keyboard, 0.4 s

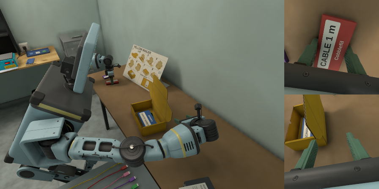R 192 620 631, -29 49 82, 94 -1 33, 60. L -286 771 1265, 1 100 0, 27 0 -96, 53. Base. Camera 783, -2 59 81, 100 3 0

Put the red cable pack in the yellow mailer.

L> d1 r40 x10
